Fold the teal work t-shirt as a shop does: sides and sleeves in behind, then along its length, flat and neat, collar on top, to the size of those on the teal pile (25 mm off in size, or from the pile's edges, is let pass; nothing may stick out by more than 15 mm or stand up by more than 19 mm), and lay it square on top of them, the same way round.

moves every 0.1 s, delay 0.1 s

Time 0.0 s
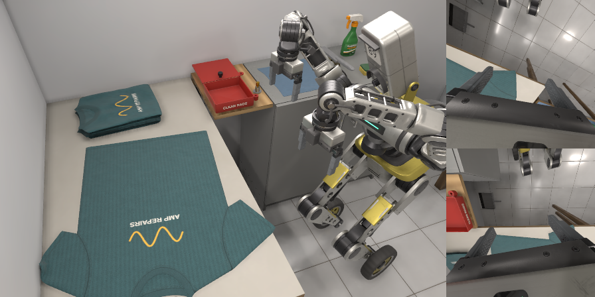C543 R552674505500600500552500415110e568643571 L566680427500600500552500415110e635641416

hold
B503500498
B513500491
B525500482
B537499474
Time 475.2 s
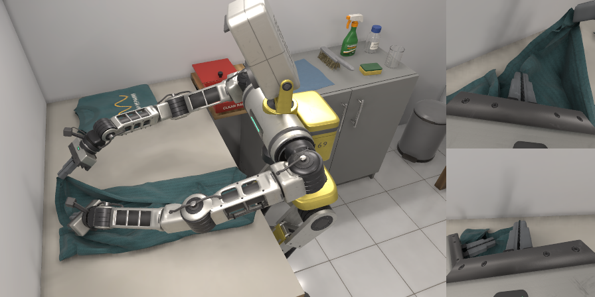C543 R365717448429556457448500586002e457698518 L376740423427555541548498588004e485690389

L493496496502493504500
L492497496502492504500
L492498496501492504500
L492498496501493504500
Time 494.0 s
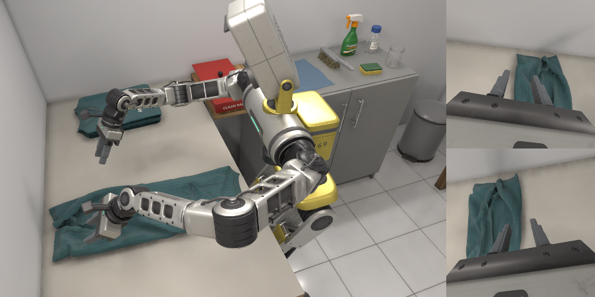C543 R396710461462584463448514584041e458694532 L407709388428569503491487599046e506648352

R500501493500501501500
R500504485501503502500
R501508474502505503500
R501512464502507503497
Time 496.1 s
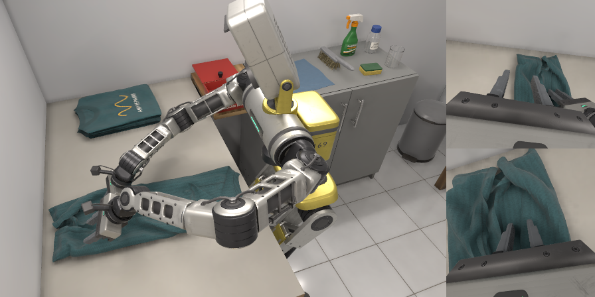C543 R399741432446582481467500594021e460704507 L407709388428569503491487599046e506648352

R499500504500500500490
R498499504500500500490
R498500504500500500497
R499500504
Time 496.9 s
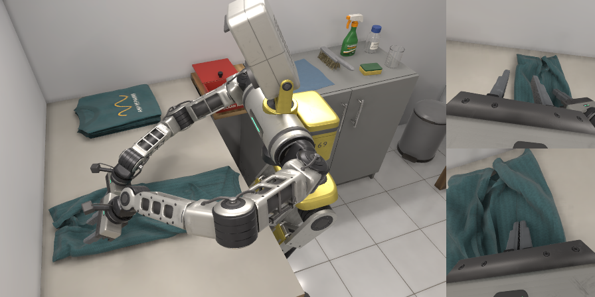C543 R398741435446582481467500594001e460704510 L407709388428569503491487599046e506648352

hold
hold
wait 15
R500497500
R501492499
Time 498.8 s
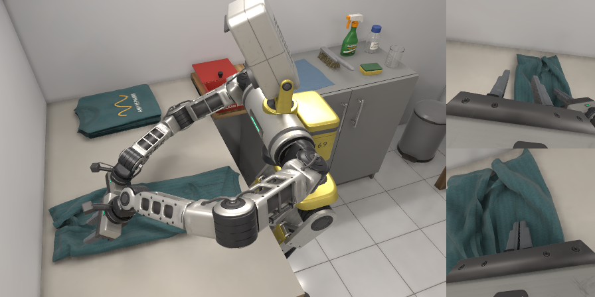C543 R398741436446582481467500594001e460704510 L407709388428569503491487599046e506648352

R501488497
R501488495
R501492496
hold
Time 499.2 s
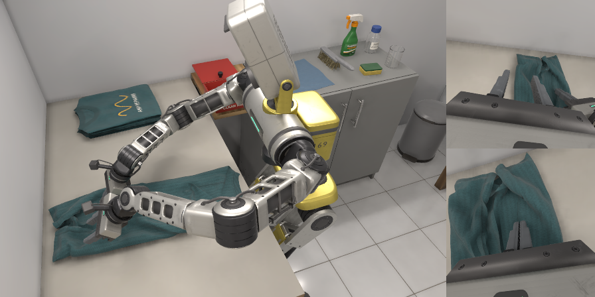C543 R398736434446582481467500594001e459702509 L407709388428569503491487599046e506648352

hold
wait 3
R501499497499500500500
R503498493497500499500
R505497487495500498500
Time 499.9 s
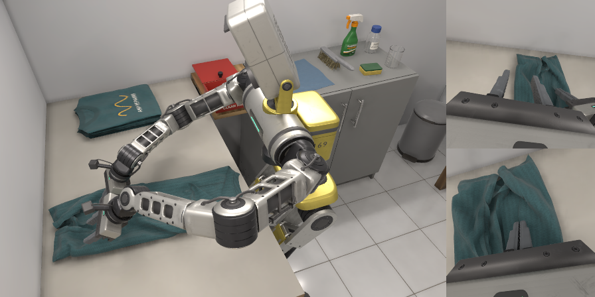C543 R398736433446582480467501594001e459702508 L407709388428569503491487599046e506648352

R506498482493500498500
R506500481492500498500
R505503482492500497500
R504504486494500497500
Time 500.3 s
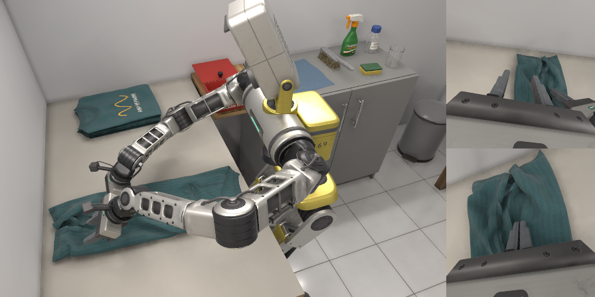C543 R401735426449581471467512594001e460704505 L407709388428569503491487599046e506648352

R503504491496500499500
R501502495498500500500
hold
R500500500
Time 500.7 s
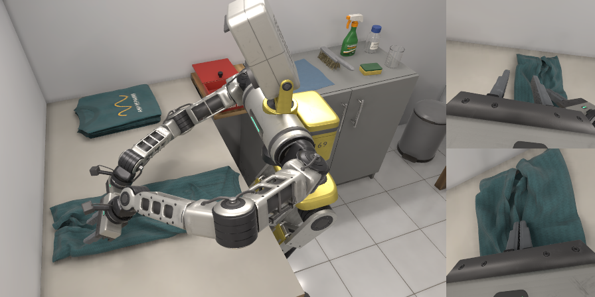C543 R402737422450580468467517593001e461705504 L407709388428569503491487599046e506648352

hold
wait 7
R500503501498500499500
R499506503496500498500
R498507504495500498500
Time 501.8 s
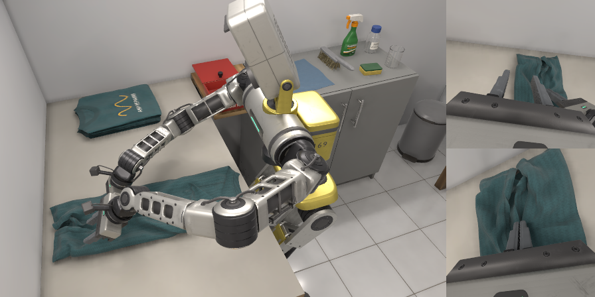C543 R402738423451580466468519593001e461706505 L407709388428569503491487599046e506648352

R498506504496500499510
R500503501
R501499498499500500508
R502497497
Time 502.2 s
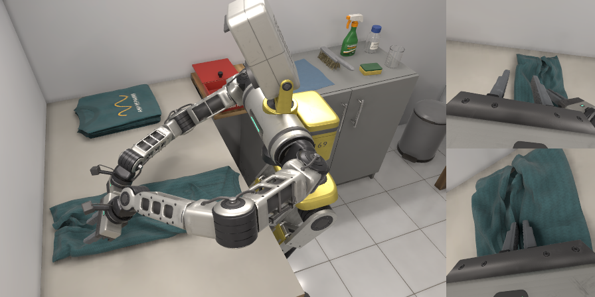C543 R401739424452579462468524592019e462707507 L407709388428569503491487599046e506648352

R502495498
R501492500
R500489502500500500506
R498481507500499501500
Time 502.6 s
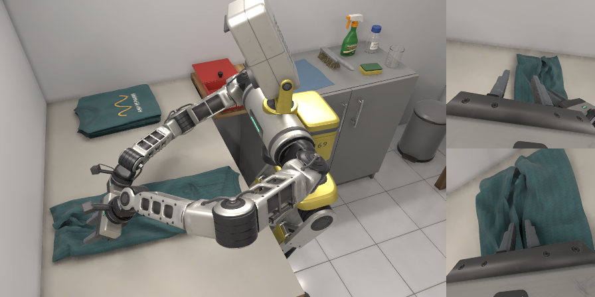C543 R402737423452579462468524592025e461706507 L407709388428569503491487599046e506648352

R497473512501498502506
R493468520501497503500
R488466525501495505506
R484468528501494506500
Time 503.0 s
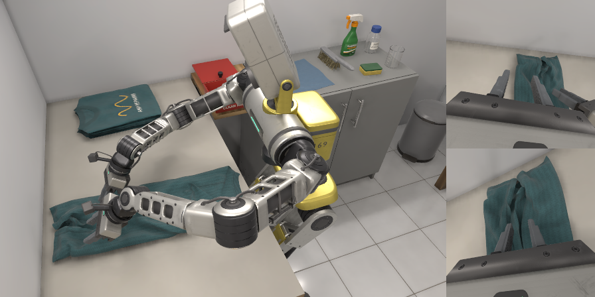C543 R400724430450578461464522590037e459701514 L407709388428569503491487599046e506648352

R481471530501494507505
R477476531500493507500
R473481531500493507503
R474487528500494506500
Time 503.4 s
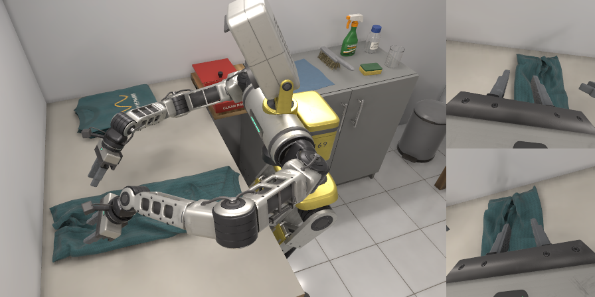C543 R391712443447573456452517586045e457697525 L407709388428569503491487599046e506648352

R477492523500495504500
R483496516500497503500
R489498509500498502500
R495500504500499501500
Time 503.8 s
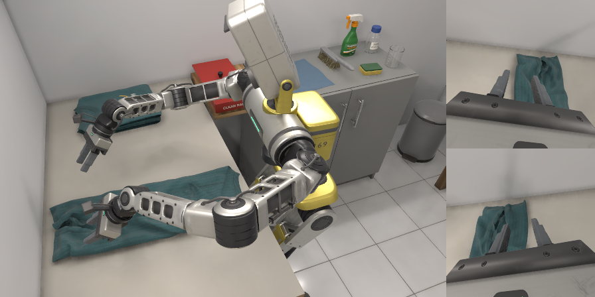C543 R382709453445569453446514583045e458695529 L407709388428569503491487599046e506648352

hold
hold
hold
R498501496500499502500 L495501502499502501500
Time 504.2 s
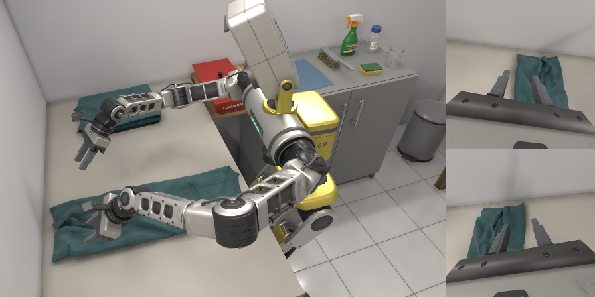C543 R381709453445569453445513583045e458695529 L407709388428569503491487599046e506648352

R495503490500498504500 L489503504498504502500
R489507482500496505500 L480506507497507503500
R484510475500494507503 L472510510496509505503
R481514470500493508500 L465514512495511505500
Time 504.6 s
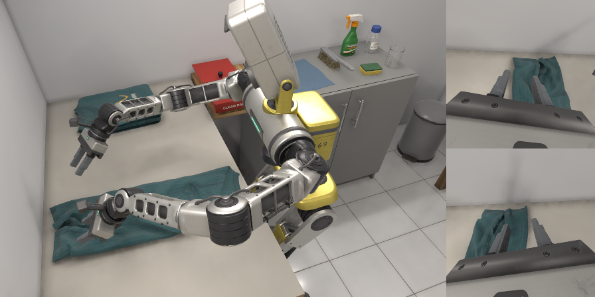C543 R376712446443565449440509579048e457695523 L398712391425566507501491600049e501652356

R481518469500493508500 L462518513495512504500
R482522470501494506500 L464521512496512504500
R484524472501495505500 L467523511497511503500
R487526476500495504500 L472526510497509502500
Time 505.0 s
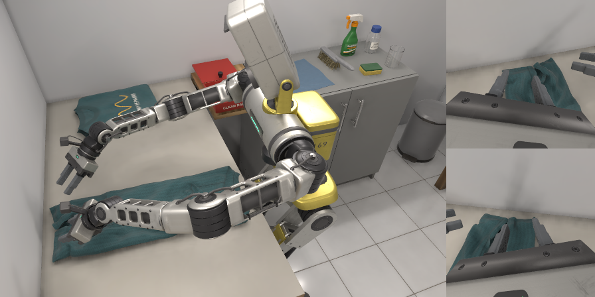C543 R368721433442560445432502573048e456695508 L383721396424563516519498598049e490664367

R490528483500496502500 L478528508498506502500
R494522490 L487524504499503501500
R498514495 L495517501
R499507499500500501500 L499508500500501501500
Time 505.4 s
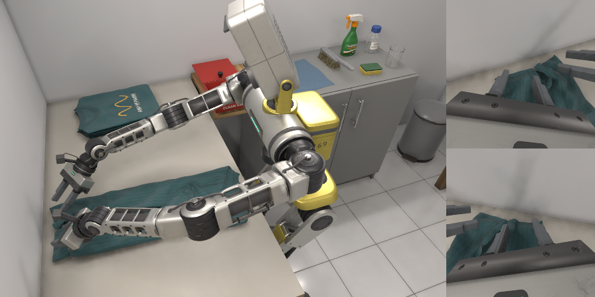C543 R365731427443559443429500571048e457694498 L376731399424562520525500597049e486676375

L500502500
hold
hold
hold
R500509502 L500509500
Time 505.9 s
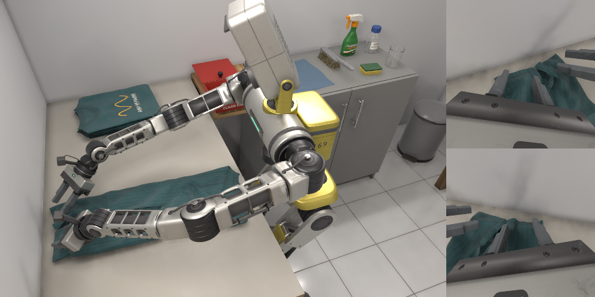C543 R365731427443558442429500571048e457695498 L376731399424561520526500597049e487677375

R500517504 L500517500
R500519503 L500519500
R500516501 L500516501
R500512500500500500497 L500513500
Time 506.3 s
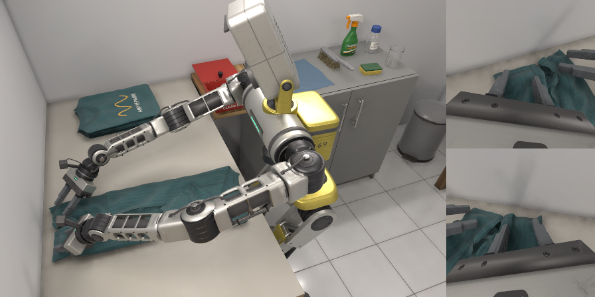C543 R365738429443558442429500571048e459696496 L376738399424561520526500597049e486683377

R500509500500500500509 L500509500500500500497
R500505500 L500505500
R500504500 L500503500
R500504500501500499500
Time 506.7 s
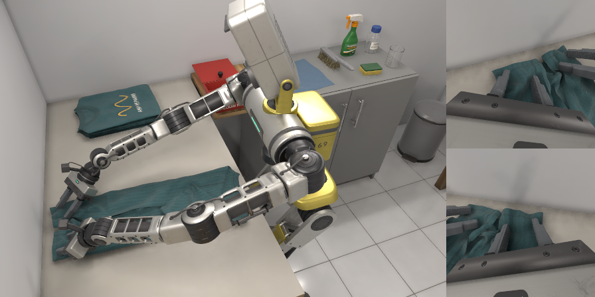C543 R365740428442558442429500571047e459696495 L376741399423561520526500597046e486685378

hold
hold
R500504501500500499490 L500502500500500499493
R501504500500500499490
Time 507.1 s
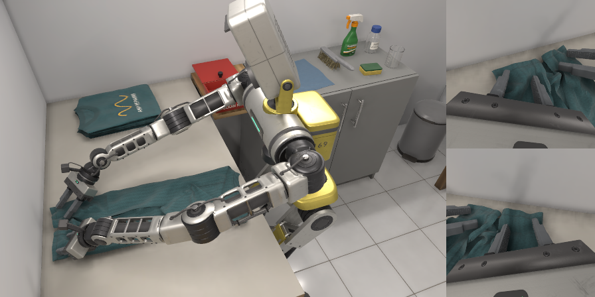C543 R365740428443558442429500570047e459696494 L376741399423561520526500597043e486685378

hold
R501503500501500499503
R501503500501500499493 L500502500500500500491
R501503500500500499490
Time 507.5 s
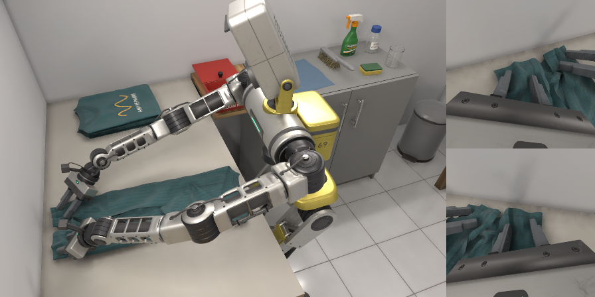C543 R365740428443558443429500570040e459696494 L376741399424561521526500597030e486685378

R501503500500500499490 L500502501499500499493
R501503499
R502503499500500499490 L500502501500500500492
R502503498500500499490 L500501502
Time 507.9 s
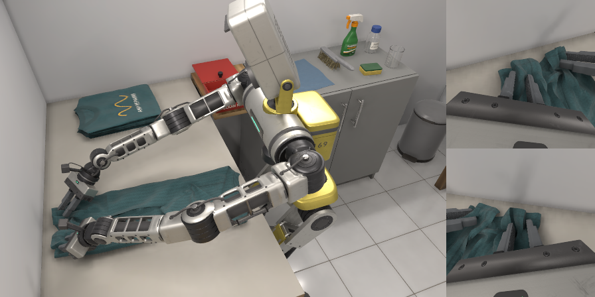C543 R366741428443558442429500571016e459696495 L376741399424561520526500597015e486685379

R502503499500500500493 L500502502500500500493
R502503499 L500502502
R502503499501500499495 L501502502
L501502502500500499500
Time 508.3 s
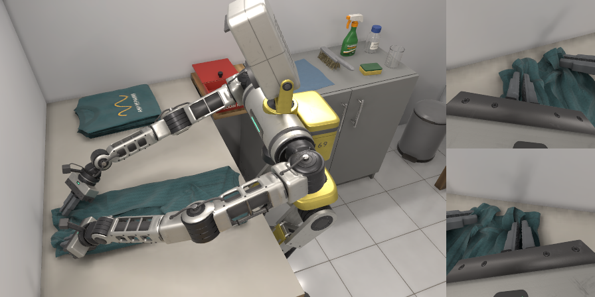C543 R366741428442558442429500571003e459697495 L377741400423561520526500597008e486684378

R502502499
L501502502
L501502502
hold
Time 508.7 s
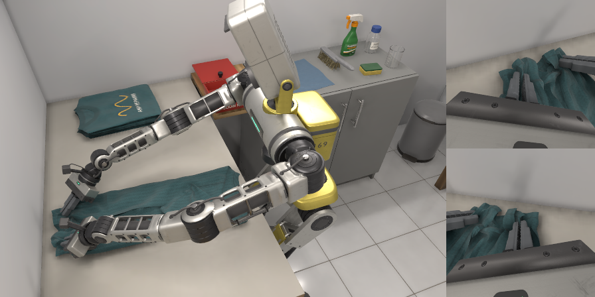C543 R367741427443558443429500571003e459697495 L377741400423561520525500597008e486684378

hold
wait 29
R501497500
R501491501
R501487502
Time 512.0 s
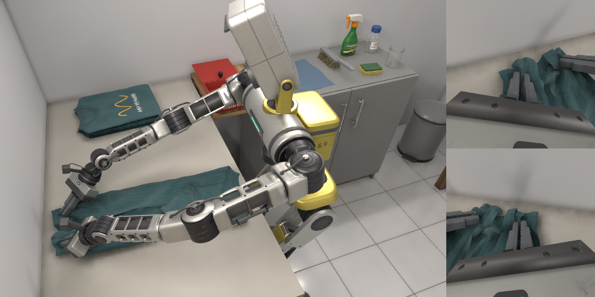C543 R367739427443559443429500571003e459697497 L377741400423561520525500597008e486684378

R501485502
R501490502
hold
hold
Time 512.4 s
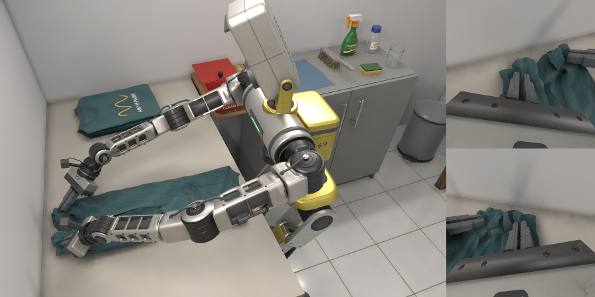C543 R367735428443559443429500571003e458697500 L377741400423561520525500597008e486684378

hold
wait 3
R499504500498500500514
R498508501497500499534
R498509502497500499500
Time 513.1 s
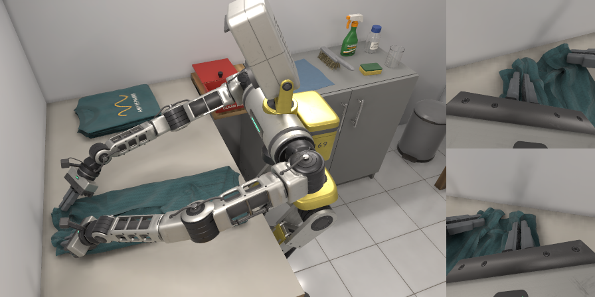C543 R367736428443558442429501571032e458698500 L377741400423561520525500597008e486684378

R498507501497500499515
R499504500
hold
hold
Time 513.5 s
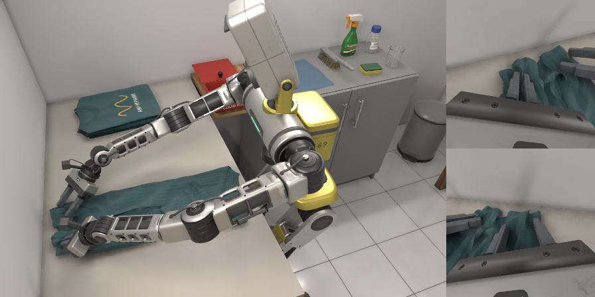C543 R367738428444557440429505570052e459698499 L377741400423561520525500597008e486684378

hold
R499501501
R497504501
R496508500
R497508500
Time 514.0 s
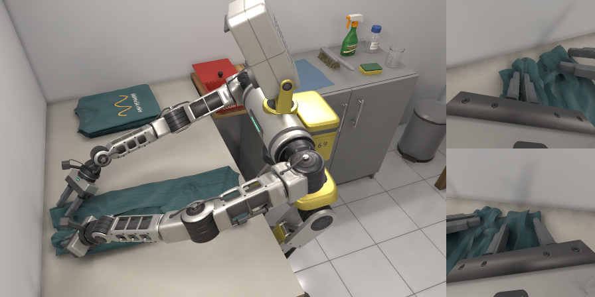C543 R366739429444557440429505570052e459697496 L377741400423561520525500597008e486684378

R499506500
hold
R500503500500500500490
R501503499500500499490 L500502501
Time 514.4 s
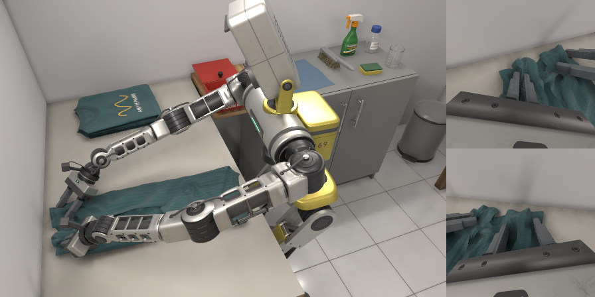C543 R365741429444556440429504570052e459697495 L377741400423561520525500597008e486684378

R502503499500500499492
R502503498
R502503498501500500490
R503503498
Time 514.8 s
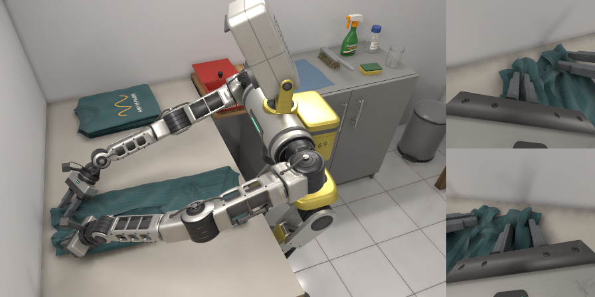C543 R366741428443556440429505571031e459697495 L377741400423561520525500597008e486684378

R503503499500500499490
R503503498500499499490
R502503499500500499493
R503503498
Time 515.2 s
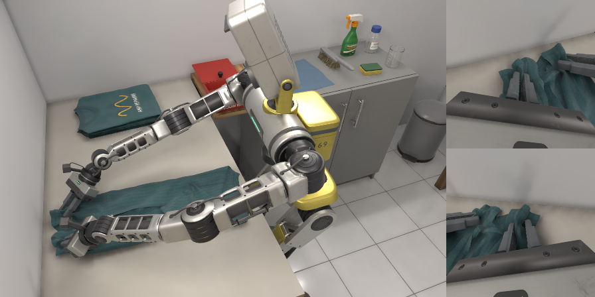C543 R367741427444556439429505570014e459698496 L377741400423561520525500597008e486684378

R502503499501500500494
R502503498
R503503498
R503503498
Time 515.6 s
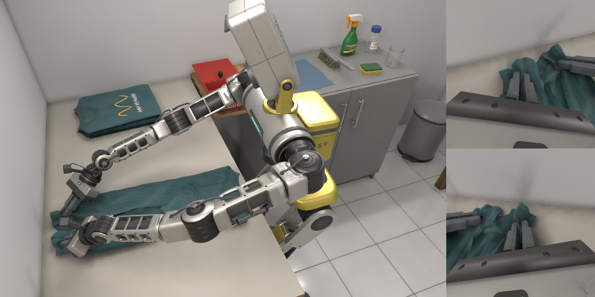C543 R367741427443556440429504571008e459699496 L377741400423561520525500597008e486684378

R502503499
hold
hold
hold
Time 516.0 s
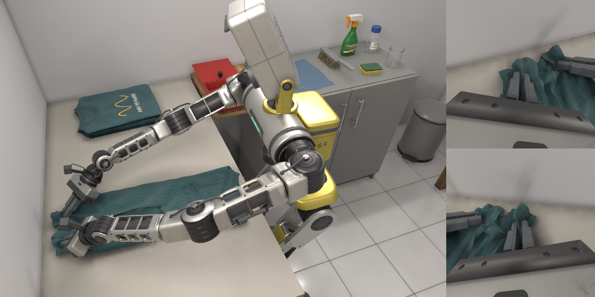C543 R368741426443556440429504571008e460699496 L377741400423561520525500597008e486684378

R502498500 L500497501500500500500
R503491501501499500500 L501490501500501501500
R505481503501498502500 L503480500501502504495
R508472505500498503500 L506471499502503506500
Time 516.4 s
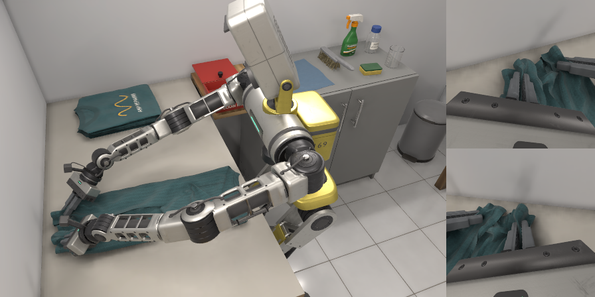C543 R369737427444556440428503570007e459699501 L377736400422559522527500596007e487680375

R511468506498497504500 L509467499502504507500
R512467506496496505500 L511466500502504507500
R512468506495496505500 L513468501503504507500
R512470506495496505500 L513471502503504507500
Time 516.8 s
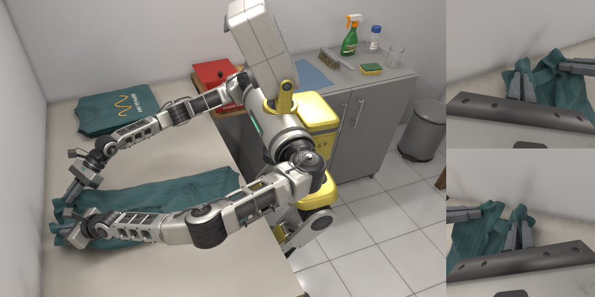C543 R374722429443549434425501566007e458701514 L382722400418549528532500595005e492669365

R509477504496497504500 L510479502502504505500e513499481
R506486502497497502500 L507487502501503504500
R503494501499498501500 L504495500
hold
